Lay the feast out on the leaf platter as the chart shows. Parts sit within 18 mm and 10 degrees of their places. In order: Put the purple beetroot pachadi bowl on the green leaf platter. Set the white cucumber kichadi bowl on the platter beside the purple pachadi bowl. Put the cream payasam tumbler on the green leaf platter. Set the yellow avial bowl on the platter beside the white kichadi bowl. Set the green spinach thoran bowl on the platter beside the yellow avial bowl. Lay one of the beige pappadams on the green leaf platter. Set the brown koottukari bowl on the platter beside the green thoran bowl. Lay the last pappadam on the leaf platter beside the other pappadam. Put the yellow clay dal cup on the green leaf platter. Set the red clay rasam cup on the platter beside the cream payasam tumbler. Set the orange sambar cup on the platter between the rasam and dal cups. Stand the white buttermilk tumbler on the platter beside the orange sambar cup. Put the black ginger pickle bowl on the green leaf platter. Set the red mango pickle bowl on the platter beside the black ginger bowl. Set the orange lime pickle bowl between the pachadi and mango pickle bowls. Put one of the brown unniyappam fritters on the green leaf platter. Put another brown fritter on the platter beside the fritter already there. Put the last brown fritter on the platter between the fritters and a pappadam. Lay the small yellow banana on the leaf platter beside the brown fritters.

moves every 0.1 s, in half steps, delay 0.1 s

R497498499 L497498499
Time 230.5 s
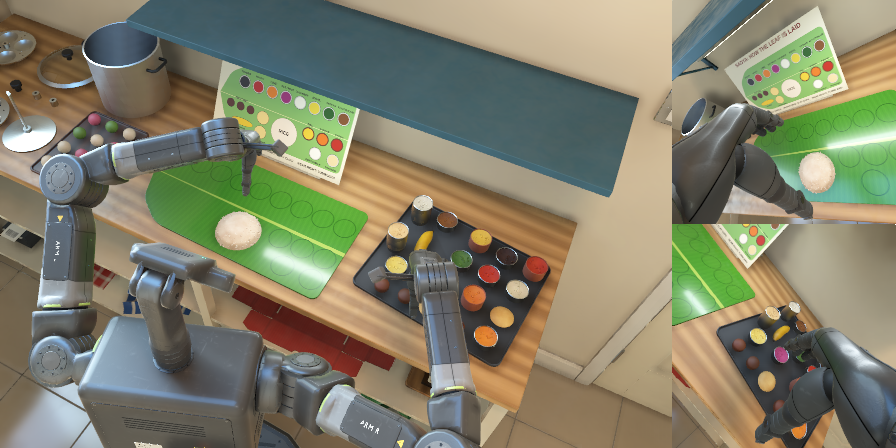C553 R546768410500600500512500599096t515488623i521606624m504606625r487607622l472604602e544724308 L459746471500600500488500401096t515512623i521394624m504394625r487393622l472396602e379719438

L495498496
L491498491
L477498478
L460498460
L444498442
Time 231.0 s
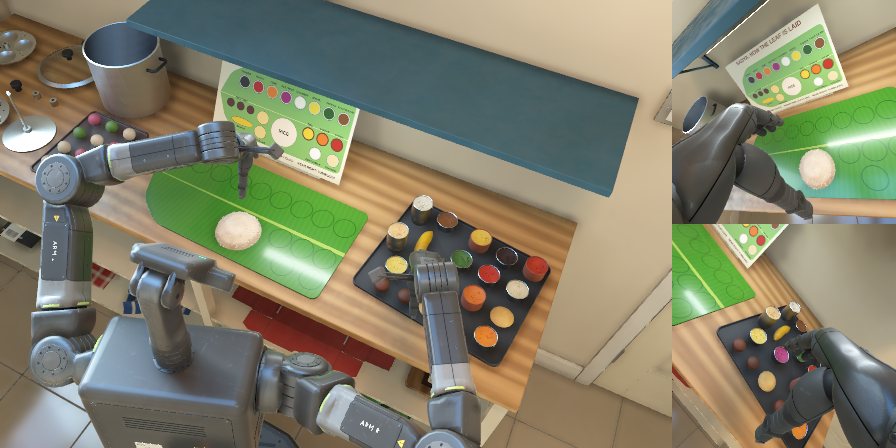C553 R546769410500600500512500599096t515488623i521606624m504606625r487607622l472604602e544724308 L457746469500600500488500401096t515512623i521394624m504394625r487393622l472396602e377719438

L431498426e431486482
L422498417e423472466
L420498414e422472460
L420498414e424478459
L420498414e423476450
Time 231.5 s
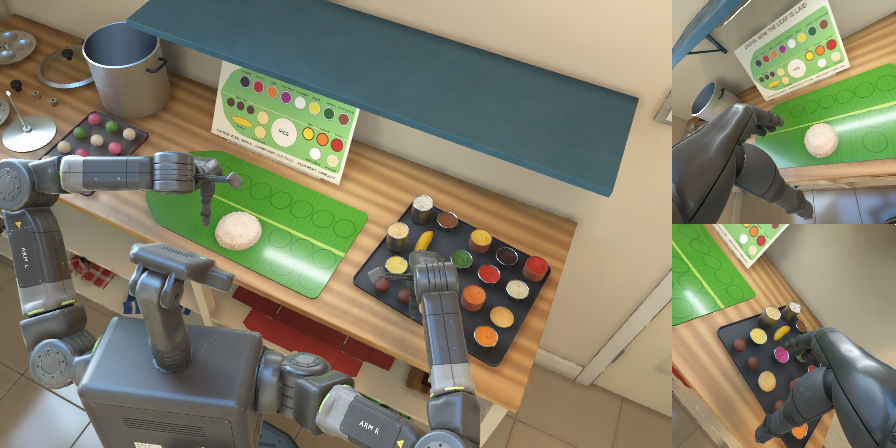C553 R546769410500600500512500599096t515488623i521606624m504606625r487607622l472604602e544724308 L438746448501600501488501401096t515512623i521394624m504394625r487393622l472396602e359715433

L421498415e424480448
L421500415e431492451
L421498415e433500454
L421498415e433504452
L422498417
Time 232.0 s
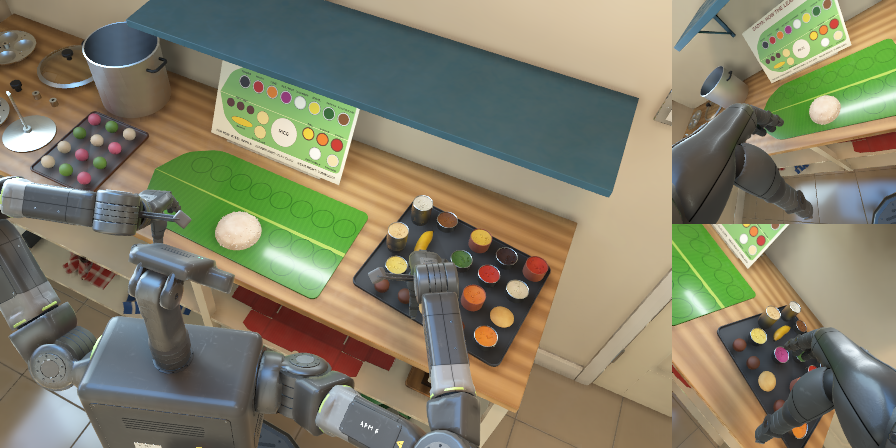C553 R546768410500600500512500599096t515488623i521606624m504606625r487607622l472604602e544724308 L417746427501600501488501401096t515512623i521394624m504394625r487393622l472396602e340712420

L425500420
L435498433
L449498448
L466498466
L483498484
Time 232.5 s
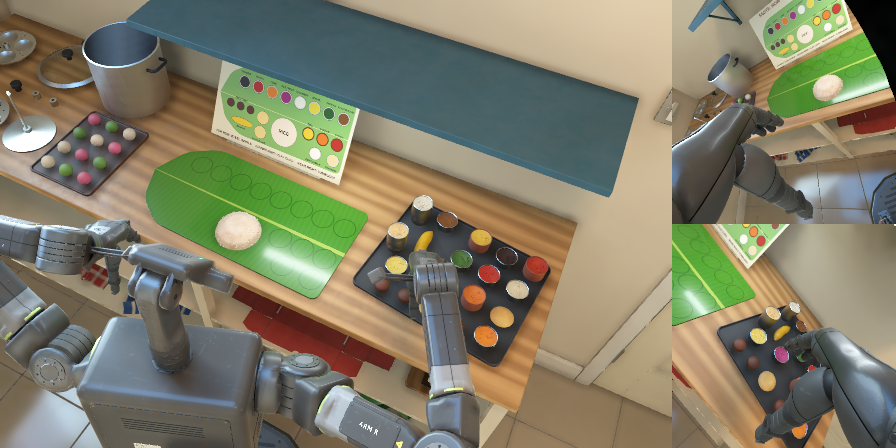C553 R546768410500600500512500599096t515488623i521606624m504606625r487607622l472604602e544724308 L401746409500600501488501401096t515512623i521394624m504394625r487393622l472396602e325715409

L494498497
hold
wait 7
Rr500498500
Ri501500500m501500500r500475500l501490505
Ri502500500m502500500r501445484l504460505
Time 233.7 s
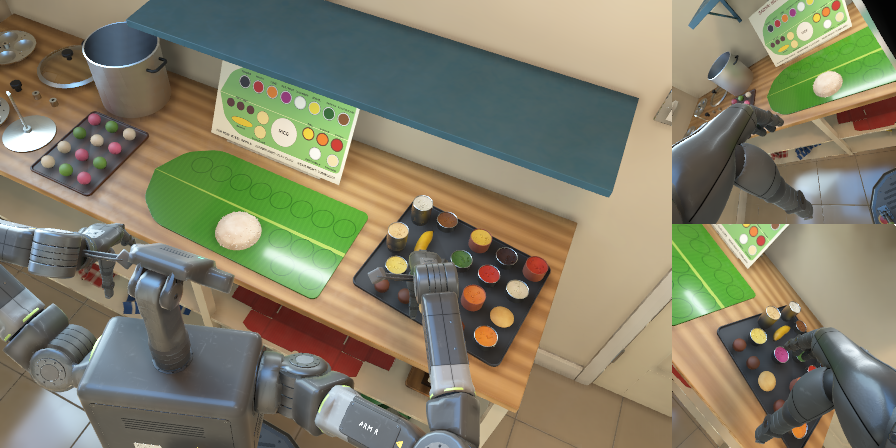C553 R546768410500600500512500599096t515488623i521606624m504606625r487606622l472604602e544724308 L400745408500600500488500401096t515512623i521394624m504394625r487393622l472396602e323715407

Rr502440459l507438484
Rr503460446l506447457
Ri501500500r502486464l503474455
Rl500497472
Rr500500498l500500493
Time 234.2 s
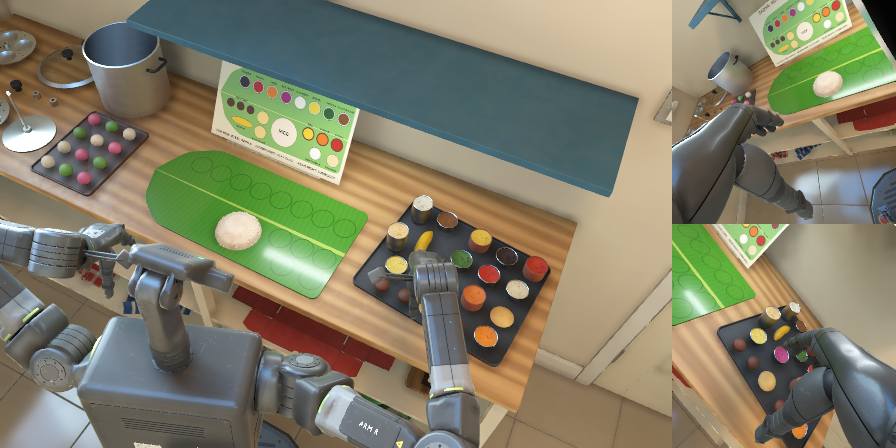C553 R546768410500600500512500599096t515488623i523606624m506606625r490540572l479538570e544724308 L400745408500600500488500401096t515512623i521394624m504394625r487393622l472396602e323715407

Rr500501496l500501496
R505500504
R515504508504504503500r500500498l501500498e514518501
R530510513506506506500r500500499l501500499e529540503
R543520518507510510500e541560510 L499500503
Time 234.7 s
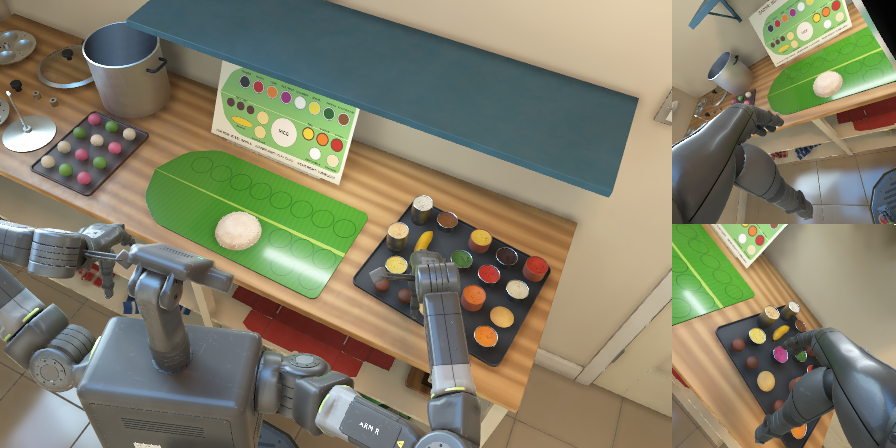C553 R546769410500600500512500599096t515488623i524605624m506606625r490541567l478539560e545725308 L400745408500600500488500401096t515512623i521394624m504394625r487393622l472396602e323715407

R554532528506510511500e550572521
R557540540506512511500e556586533
R555550552503512510500e559590550
R547556566502510508500e557590565
R537558578498508505500e552580581
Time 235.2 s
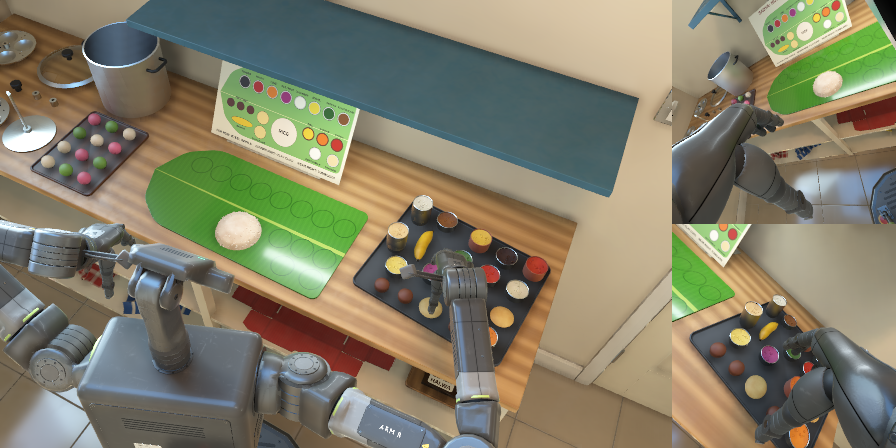C553 R560778418490599507523495597096t515488623i524605624m506606625r490540566l479539559e558745315 L400746408500600500488500401096t515512623i521394624m504394625r487393622l472396602e323715407

R528552587496506500500e546570594
R520544592494504494500e537552598
R510532590494504489500e529534596
R505520581494504485500e518518588
R501510570496504484500
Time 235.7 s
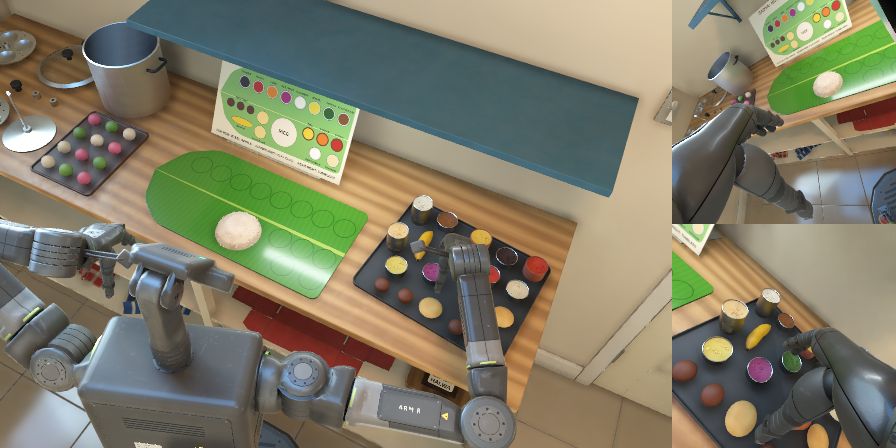C553 R568790439490599504527499596096t515488623i524605624m506606625r490540566l479539559e569761338 L400746408500600500488500401096t515512623i521394624m504394625r487393622l472396602e323715407

R499504553497502486500
R498498535499502489500
R500496516
hold
hold
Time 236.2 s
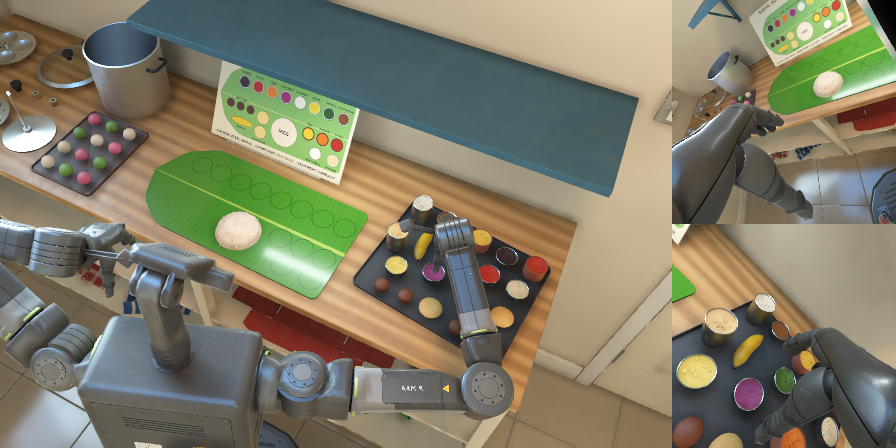C553 R569792452500600501529499596096t515488623i524605624m506606625r490540566l479539559e571762352 L400746408500600500488500401096t515512623i521394624m504394625r487393622l472396602e323716407

R497498499
hold
hold
hold
R496496500
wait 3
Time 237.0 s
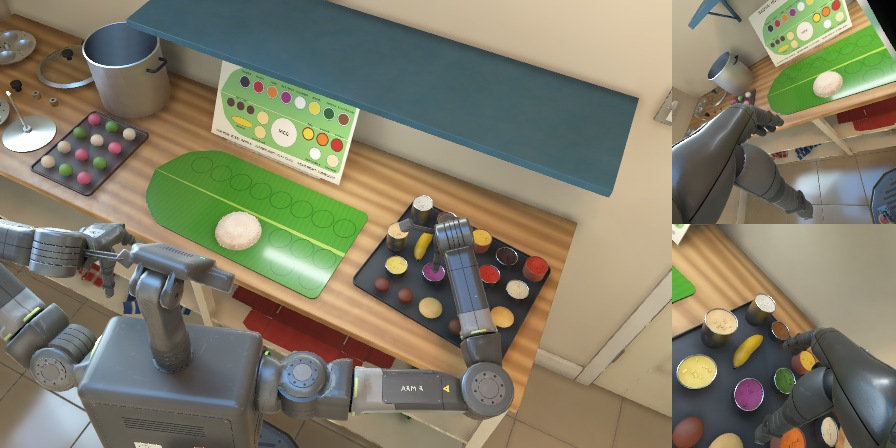C553 R568792452500600501530499596096t515488623i524605624m506606625r490540566l479539559e571762352 L400746408500600500488500401096t515512623i521394624m504394625r487393622l472396602e323716407

R498504501t500505501i500492501m500495500
R498512501t500510501i500486501m500489500
R497526499t500511501i500486501m500488500
R496536500t500513500i500495500m500488500
R496544500t500505500i500496500m500495500
R498546501t500505500m500495500
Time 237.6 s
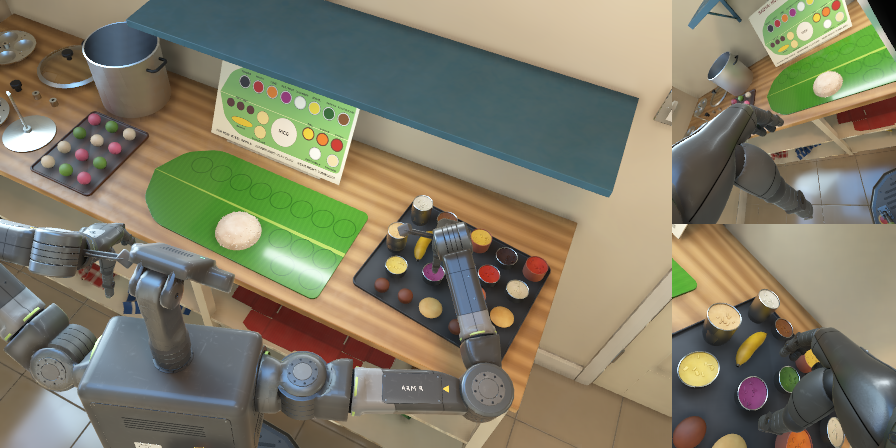C553 R568796452500600501529499596080t515498624i524591626m506595625r490540566l479539559e571762351 L400746408500600500488500401096t515512623i521394624m504394625r487393622l472396602e323716407

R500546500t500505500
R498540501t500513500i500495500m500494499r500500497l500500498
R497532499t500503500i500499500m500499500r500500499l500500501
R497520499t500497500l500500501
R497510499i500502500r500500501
